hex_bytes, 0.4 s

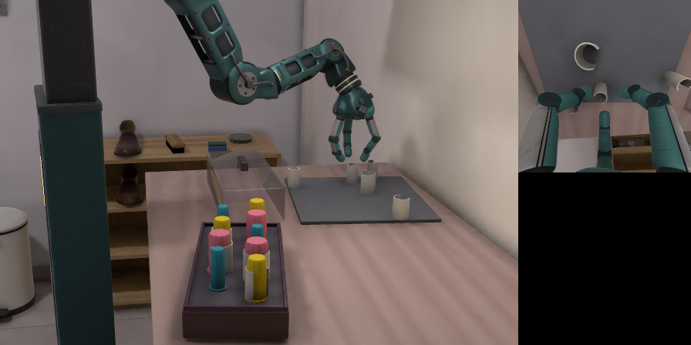R 225 417 1543, 0 100 -1, -90 0 43, 44, tips 0 -31 153, 26 15 152, -26 15 153. Base. Camera 1279, 0 29 96, 100 -1 0

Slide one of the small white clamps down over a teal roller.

7727FD85D7FD7F87DAB4A800800800800800800800800800800800800
